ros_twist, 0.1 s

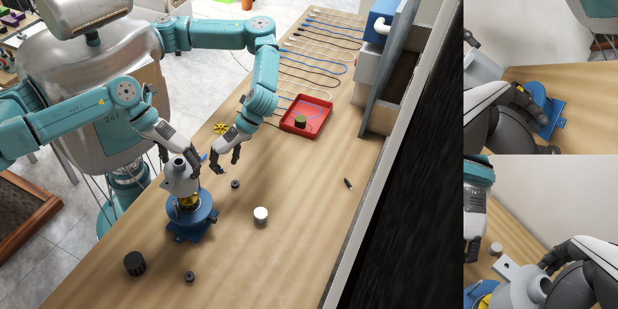R 495 -46 254, 0 0 -100, 96 29 0, 71, tips 15 4 125, 21 90 126, 4 90 125. L 488 109 126, 0 -1 -100, 24 97 -1, 32, tips 15 -23 124, 21 -70 125, 4 -71 125. Camera 1016 -354 920, -50 46 -73, 70 71 -3

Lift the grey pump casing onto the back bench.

right_twist: {linear: {x: 0.110, y: -0.230, z: -0.036}, angular: {x: -0.01, y: 0.00, z: 0.28}}
right_gripper: {position: 0.056}
right_thumb: {thumb_x: 0.000, thumb_y: 0.000, thumb_z: 0.000}
right_index: {index_x: 0.000, index_y: 0.000, index_z: 0.000}
right_middle: {middle_x: 0.000, middle_y: 0.000, middle_z: 0.000}
left_twist: {linear: {x: 0.007, y: -0.183, z: 0.211}, angular: {x: 0.06, y: 0.00, z: -1.55}}
left_gripper: {position: 0.032}
left_thumb: {thumb_x: 0.000, thumb_y: 0.000, thumb_z: 0.000}
left_index: {index_x: 0.000, index_y: 0.000, index_z: 0.000}
left_middle: {middle_x: 0.000, middle_y: 0.000, middle_z: 0.000}
